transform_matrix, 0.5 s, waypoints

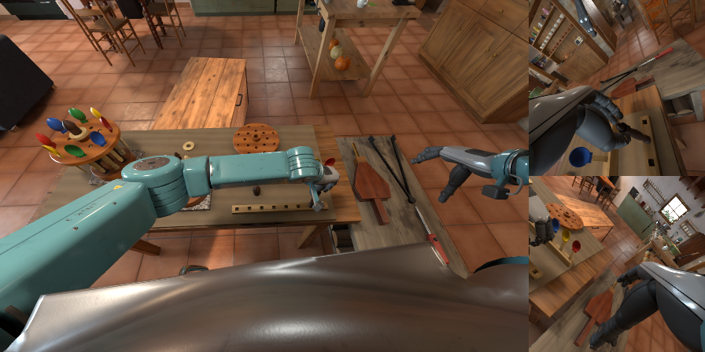R 295 -469 267, 0 0 -100, 100 0 0, 96, tips 15 -12 123, 21 106 124, 4 106 125. L 346 -216 157, 0 0 -100, -39 92 0, 28, tips 15 -26 124, 21 -68 125, 4 -68 125. Base. Camera 103 -9 682, 52 -7 -85, -13 -99 0
right matrix: -0.001 1.000 -0.001 0.295 1.000 0.001 -0.001 -0.469 -0.001 -0.001 -1.000 0.267; gripper: 0.096; thumb: 0.015 -0.012 0.123; index: 0.021 0.106 0.124; middle: 0.004 0.106 0.125
left matrix: -0.922 -0.388 -0.003 0.346 -0.388 0.922 0.002 -0.216 0.002 0.003 -1.000 0.157; gripper: 0.028; thumb: 0.015 -0.026 0.124; index: 0.021 -0.068 0.125; middle: 0.004 -0.068 0.125
base: 0.000 0.000 0.000

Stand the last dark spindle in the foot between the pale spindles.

right matrix: -0.001 1.000 -0.001 0.295 1.000 0.001 0.000 -0.469 0.000 -0.001 -1.000 0.267
left matrix: -0.921 -0.390 -0.002 0.346 -0.390 0.921 -0.001 -0.216 0.002 0.000 -1.000 0.143; gripper: 0.019; thumb: 0.015 -0.030 0.124; index: 0.021 -0.063 0.125; middle: 0.004 -0.063 0.125
